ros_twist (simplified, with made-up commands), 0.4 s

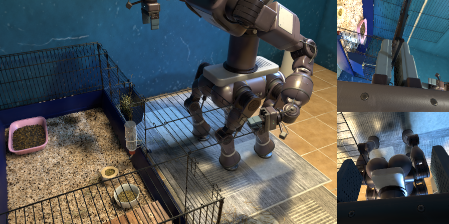R 539 -95 882, 0 0 -100, 0 -100 0, 94. L 318 466 581, 95 -25 -17, 18 0 98, 8. Camera 1097 1265 1316, -37 -76 -54, -90 43 1

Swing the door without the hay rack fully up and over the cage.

right_twist: {linear: {x: 0.000, y: 0.000, z: 0.000}, angular: {x: 0.00, y: 0.00, z: 0.00}}
right_gripper: {position: 0.094}
left_twist: {linear: {x: -0.003, y: -0.001, z: 0.032}, angular: {x: -0.01, y: -0.10, z: 0.01}}
left_gripper: {position: 0.000}
